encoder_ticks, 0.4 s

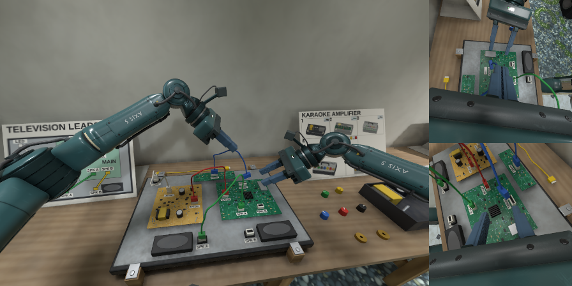R joints 57 73 -56 109 -62 60 -49, 448 -220 126, 20 73 -65, 96 -27 -1, 42. L joints 87 13 -66 80 -71 74 -35, 466 -108 239, -14 -70 -70, -98 19 0, 1. Torso joints 309. Base. Camera 119 -11 462, 86 -11 -51, -13 -99 0
2694,2878,1416,3293,1340,2725,1488,42,3035,2196,1294,2953,1235,2893,1649,1,309,0,0,2048

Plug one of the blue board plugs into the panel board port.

2694,2878,1416,3293,1340,2725,1488,42,3035,2196,1294,2953,1235,2893,1649,0,309,0,0,2048
